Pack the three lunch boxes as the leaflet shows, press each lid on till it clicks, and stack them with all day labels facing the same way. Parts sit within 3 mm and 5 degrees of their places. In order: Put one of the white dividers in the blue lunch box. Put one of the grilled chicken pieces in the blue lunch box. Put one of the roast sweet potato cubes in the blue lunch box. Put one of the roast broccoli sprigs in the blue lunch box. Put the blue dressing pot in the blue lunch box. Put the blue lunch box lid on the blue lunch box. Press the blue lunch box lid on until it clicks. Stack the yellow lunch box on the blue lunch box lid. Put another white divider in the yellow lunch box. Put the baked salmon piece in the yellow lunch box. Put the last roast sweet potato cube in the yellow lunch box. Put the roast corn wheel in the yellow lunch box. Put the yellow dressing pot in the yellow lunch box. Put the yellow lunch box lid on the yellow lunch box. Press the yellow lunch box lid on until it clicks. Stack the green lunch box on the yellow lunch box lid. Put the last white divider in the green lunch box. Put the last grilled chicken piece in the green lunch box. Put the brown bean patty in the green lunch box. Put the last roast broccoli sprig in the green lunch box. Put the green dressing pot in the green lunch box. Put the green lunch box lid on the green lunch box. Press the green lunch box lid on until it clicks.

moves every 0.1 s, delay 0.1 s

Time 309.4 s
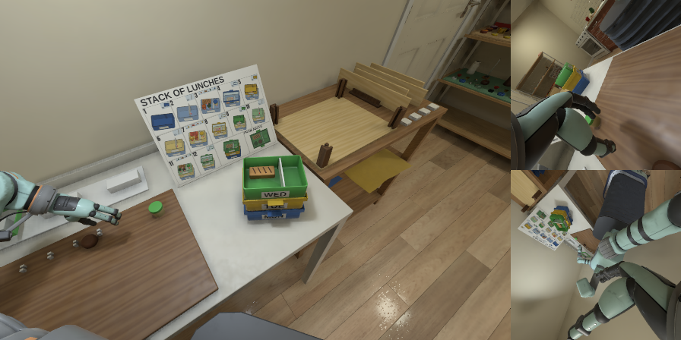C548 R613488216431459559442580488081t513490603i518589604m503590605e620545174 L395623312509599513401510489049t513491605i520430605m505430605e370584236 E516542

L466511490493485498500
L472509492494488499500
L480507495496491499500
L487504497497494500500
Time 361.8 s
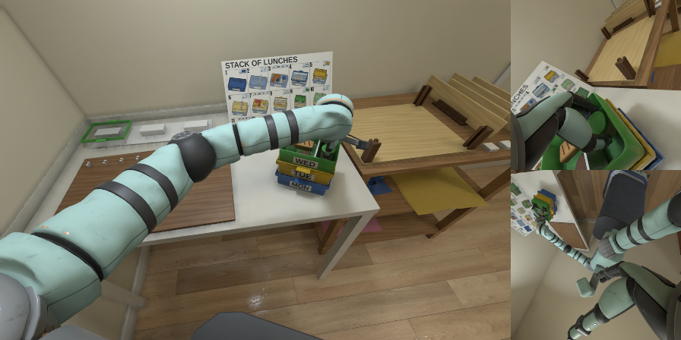C548 R613488216431459559442580488081t513490603i518589604m503590605e619545173 L547610359500600500463500407029t513482604i520440605m505440605e466570316 E516542

Lt500501500i500498500
Lt500502500i500498500m500498500
Lt500502500i500497500m500497500
Lt500505500i500494500m500494500
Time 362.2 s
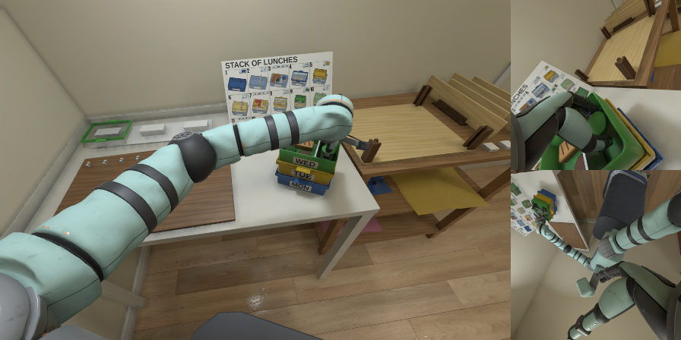C548 R613488216431459559442580488081t513490603i518589604m503590605e619545173 L547610359500600500463500407033t513484604i520438605m505438605e466570315 E516542

Lt500505500i500494500m500494500
L498499499t500505500
hold
Lm500499500
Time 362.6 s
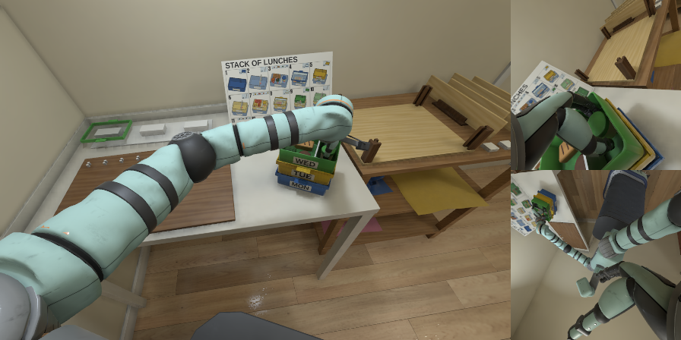C548 R613488216431459559442580488081t513490603i518589604m503590605e619545173 L547610359500600500463500407044t513489604i520432605m505432605e466570316 E516542

hold
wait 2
L499486500
L499474500
L499467499
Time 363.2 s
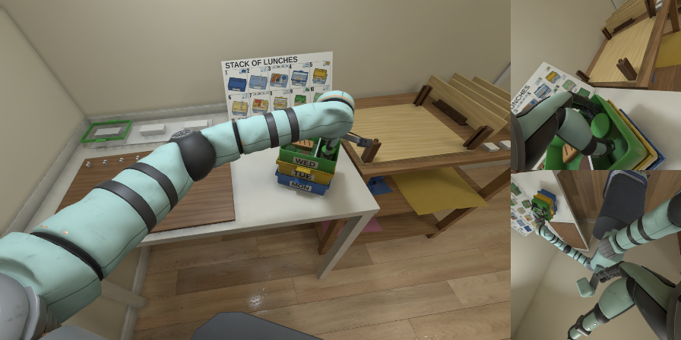C548 R613488216431459559442580488081t513490603i518589604m503590605e619545173 L547607359500600500463500407046t513490604i520432605m505432605e466569316 E516542

L499464499
L499467499
L498472499e503483502
L498483499e502487502
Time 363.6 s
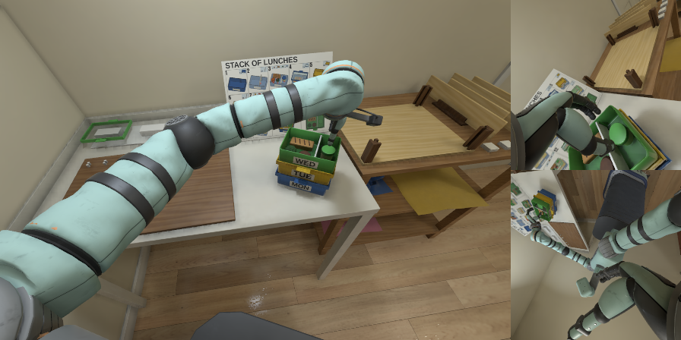C548 R613488216431459559442580488081t513490603i518589604m503590605e619545173 L547593359500600500463500407046t513490604i520432605m505432605e467563317 E516542

Le502496500
hold
hold
B500501499
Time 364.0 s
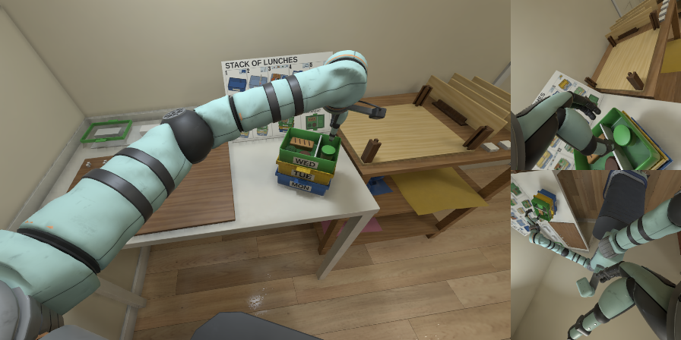C548 R613488216431459559442580488081t513490603i518589604m503590605e619545173 L547591359500600500463500407046t513490604i520432605m505432605e467560317 E516542

B503508489
B508520472
B513532456
B516538448
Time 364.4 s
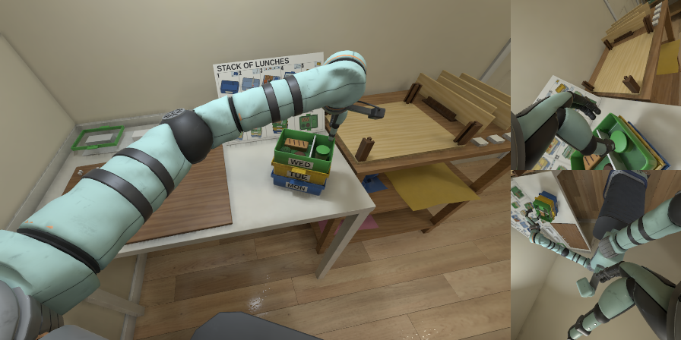C548 R612489216431458559441580488081t513490603i518589604m503590605e618545176 L546591359500600501463500407046t513490604i520432605m505432605e464560317 E516542

B516538447
B513532456
B508521472
hold
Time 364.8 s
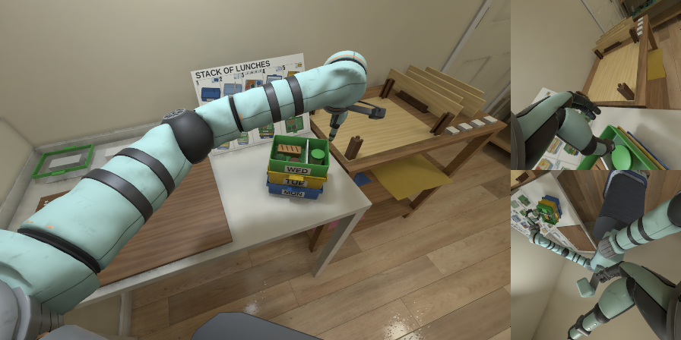C549 R613487216431459559442580487081t513490603i518589604m503590605e623545173 L548591358501600500463500407046t513490604i520432605m505432605e469560315 E516542

hold
hold
hold
hold
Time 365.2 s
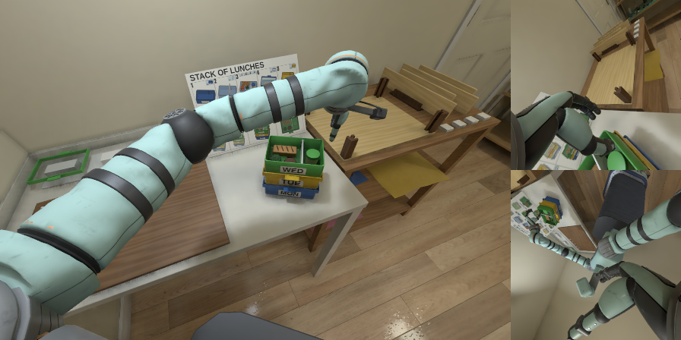C548 R613489215431458559441580488081t513490603i518589604m503590605e617545174 L547590359500600501463500407046t513490604i520432605m505432605e466560318 E516542

hold
hold
hold
hold
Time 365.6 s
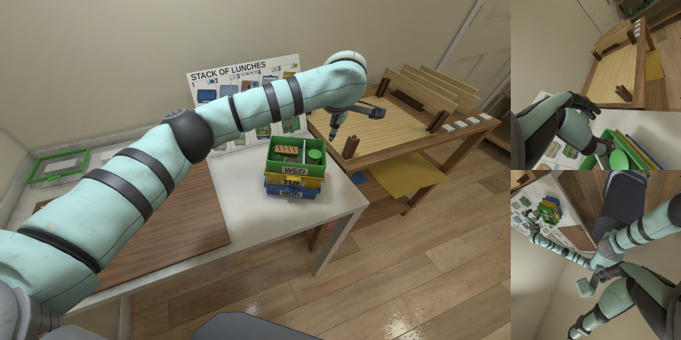C548 R613488216431459559442580487081t513490603i518589604m503590605e619545173 L547591359500600500463500407046t513490604i520432605m505432605e467560317 E516542

hold
L489494500499503500500t500495500i500504500m500504500
L478491500497507501500t500489500i500510500m500510500
L466497500495510502500t500488500i500512500m500512500
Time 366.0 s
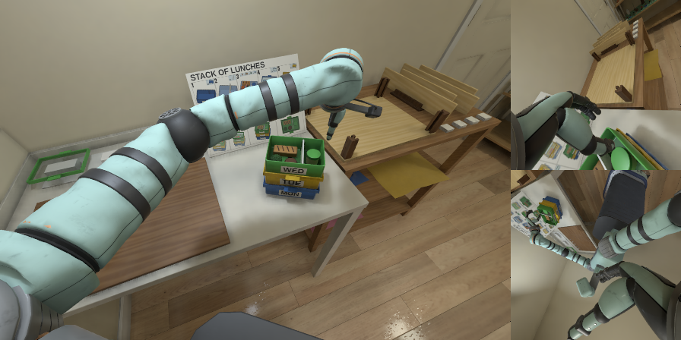C548 R613488216431459559441580488081t513490603i518589604m503590605e618545174 L544589359500600499460499408042t513488604i520433605m505433605e465560318 E516542

L455503500494512503500t500497500i500503500m500503500
L449507500493514504500t500495499i500502499m500502499
L447508500493515505500t500499500i500503500m500502500
L446508500493515505500t500497500i500505500m500504500
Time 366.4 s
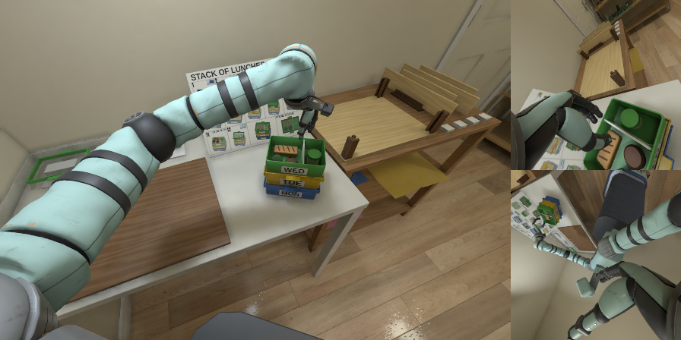C548 R613488216431459559442580488081t513490603i518589604m503590605e619545173 L526592359494599492444490418027t513480604i520441605m505441605e448563321 E516542

L446508499493515505500t500497500m500504500
L446508499493515506500t500496500i500501500m500501500
L446508500494515506500t500499500i500501500m500501500
L447508500494515506500t500498500i500502500m500501500
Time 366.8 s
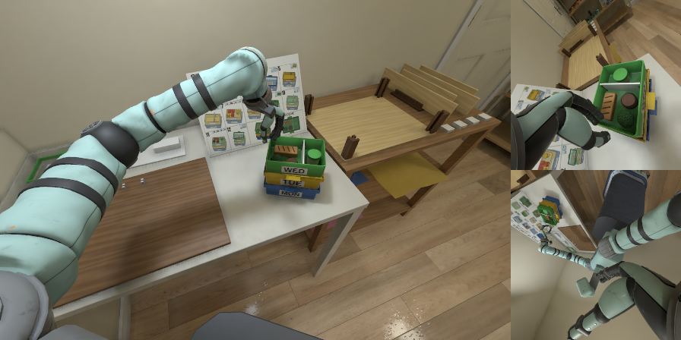C548 R613488216431459559442580488081t513490603i518589604m503590605e619545173 L502596359483597485428478434019t513476604i520445605m505444605e430565319 E516542

L447508499494515507500t501494498i499504499m500504499
L446508499495515507500t500499500i500501500m500501500
L446508499496515507500t500501500i500499500
L446509499496515508500
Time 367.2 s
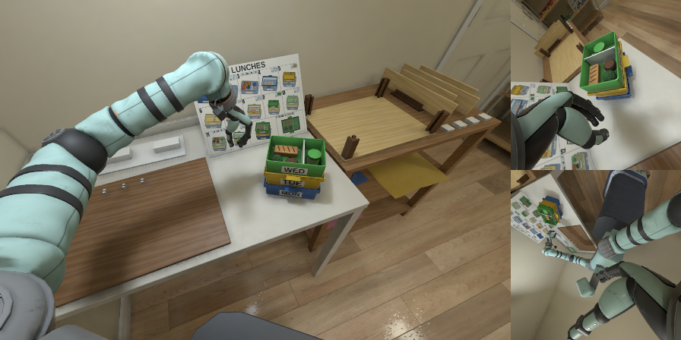C548 R613488216431459559441580488081t513490603i518589604m503590605e619545173 L479600358471594484418466454014t513473604i520447605m505447604e416566315 E516542

L446509499496515508500e479502489
L446509499496515508500
L447509499497515508500
L447509499498515508500
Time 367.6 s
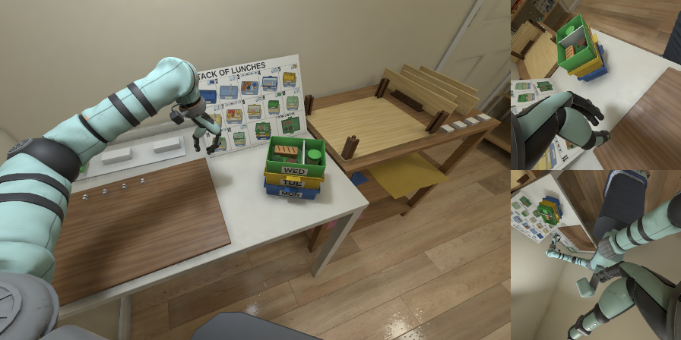C548 R613489216431459559442580488081t513490603i518589604m503590605e619545173 L456604358457589488414455475018t513476604i520446605m505446605e405567310 E516542

L446509498499515509500
L447508498499515509500
L447508498499515508500
L447509498499515508500
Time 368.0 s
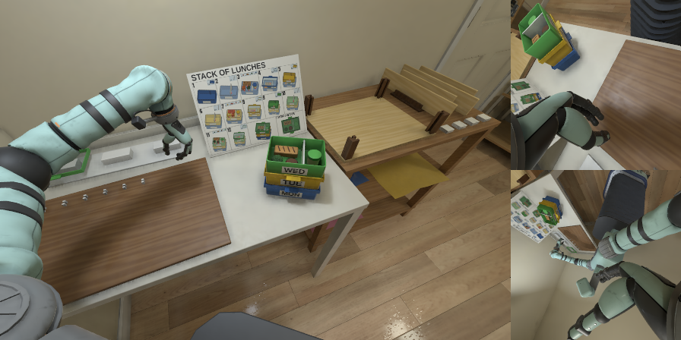C548 R613488216431459559442580488081t513490603i518589604m503590605e619545173 L433608358445583498417445495018t513476604i520446605m505446605e396566304 E516542

L447509498500515509500e483505483
L447509498501515509500e483504482
L447509498502514508500e483501482
L447508497502514508500e483500480
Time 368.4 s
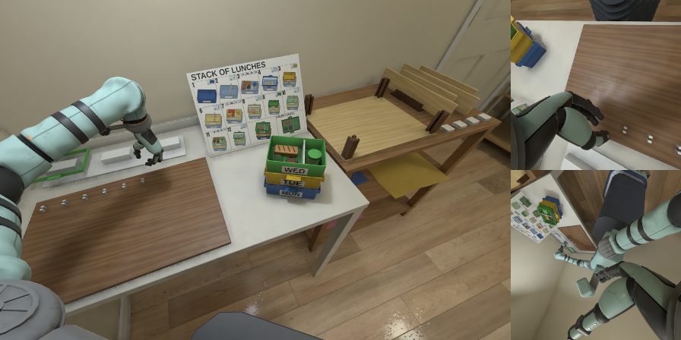C548 R613488216431459559442580488081t513490603i518589604m503590605e619545173 L409612358436576512425435513018t513476604i520446605m505446605e388566296 E516542

L447509497502515508500
L447509497503515508500
L447509497503515508500
L447509497504515508500
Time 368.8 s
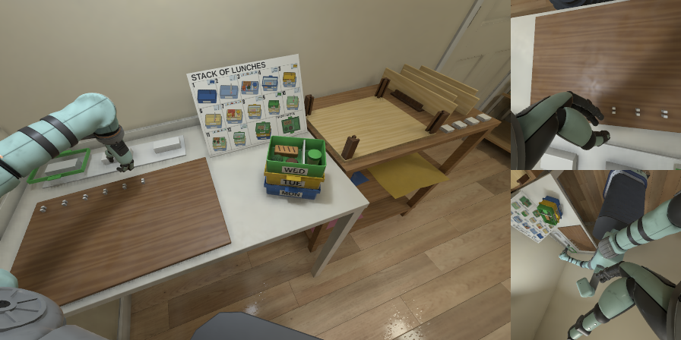C548 R613488216431459559442580488081t513490603i518589604m503590605e619545174 L386617358432568529438426526018t513476604i520446605m505446605e380566287 E516542

L446509497504515507500
L447509497505515507500
L447508497505515507500
L446508497505515507500
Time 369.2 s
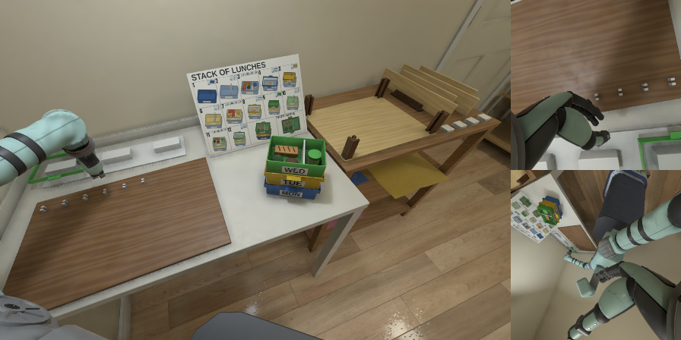C548 R613488216431459559442580488081t513490603i518589604m503590605e619545174 L362621358435558548453419534018t513476604i520446605m505446605e375565278 E516542

L446509498506514506500
L447509498507514506500
L449509497507514506500
L455508497506513505500
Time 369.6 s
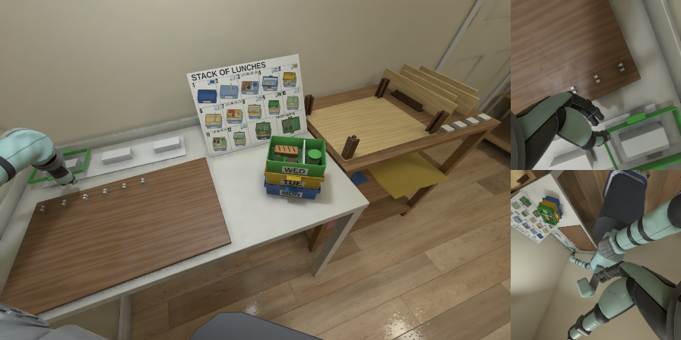C548 R613488216431459559442580488081t513490603i518589604m503590605e619545174 L339625358443548566468412536018t513476604i520446605m505446605e372567271 E516542

L463506497505510504500
L473504498504507503500
L483503499503504501500
L492501500502502501500
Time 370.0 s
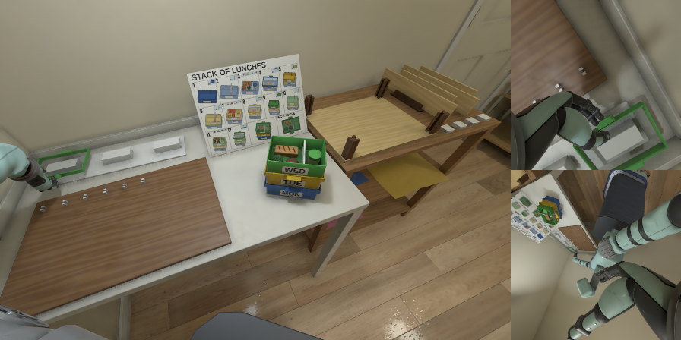C548 R613488216431459559442580488081t513490603i518589604m503590605e620545174 L325627358451541576478409535018t513476604i520446605m505446605e372572269 E516542

hold
hold
hold
hold
hold
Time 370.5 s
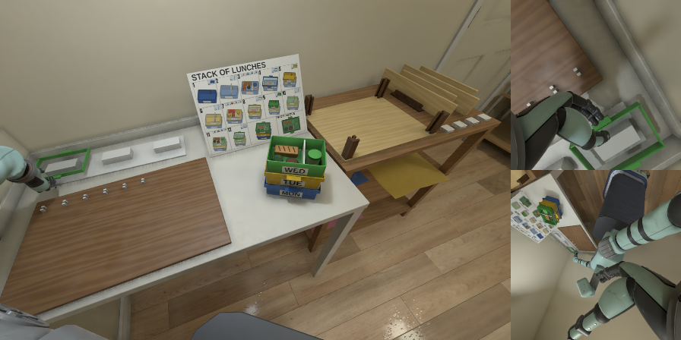C548 R613488216431459559442580488081t513490603i518589604m503590605e619545174 L324628358451540577479408534018t513476604i520446605m505446605e373573270 E516542

L501498500
hold
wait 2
L503501499
L505505499
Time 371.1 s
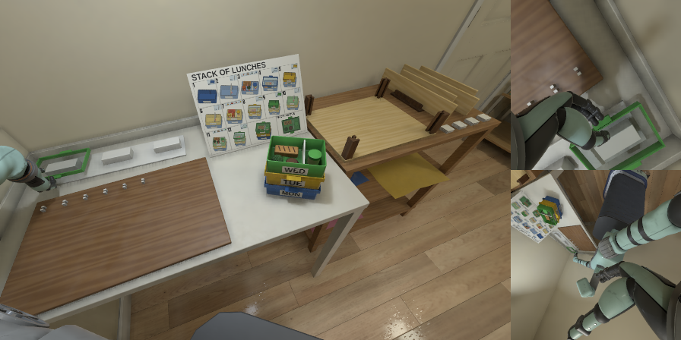C548 R613488216431459559442580488081t513490603i518589604m503590605e619545174 L324628358451540577479408534018t513476604i520446605m505446605e373573270 E516542

L504509499500499500500
L502510500
L501510500
L501510500
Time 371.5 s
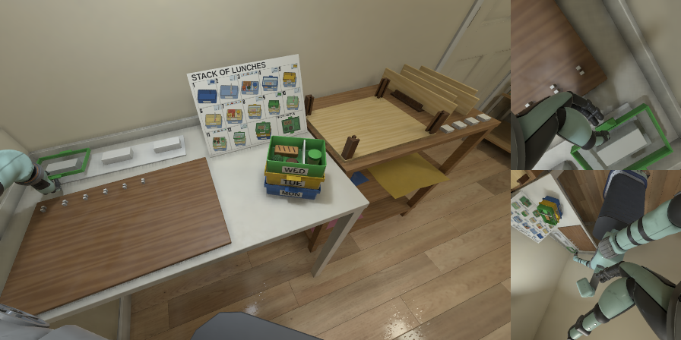C548 R613488216431459559442580488081t513490603i518589604m503590605e619545174 L325632358450540577478408534018t513476604i520446605m505446605e373575270 E516542

L498506502
L496501505
L495499506
L496499506
